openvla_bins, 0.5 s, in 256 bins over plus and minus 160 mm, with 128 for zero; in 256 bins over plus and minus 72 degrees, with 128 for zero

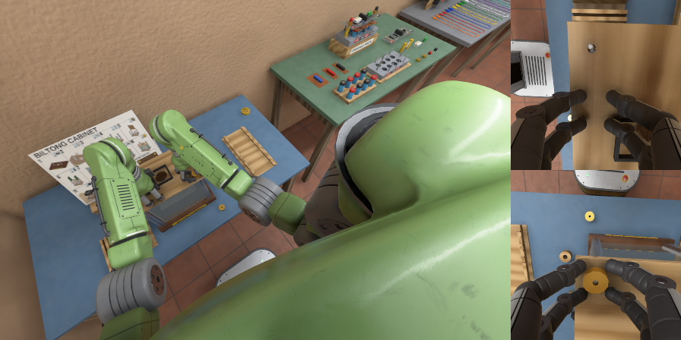R -223 10 743, 0 48 88, -77 57 -31, 20, tips 19 -18 147, 18 18 147, -18 18 147, -18 -18 147. L -358 86 706, 0 47 88, -58 -72 38, 21, tips 18 18 146, 18 -18 147, -18 -18 147, -18 18 147. Base. Camera 1676, 0 -48 -88

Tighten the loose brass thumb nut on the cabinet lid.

128 128 128 128 81 40 41 128 128 128 128 128 128 128 128 128 128 128 128 128 128 128 128 128 128 56 128 128 128 128 128 128 128 128 128 128 128 128 128 128 128
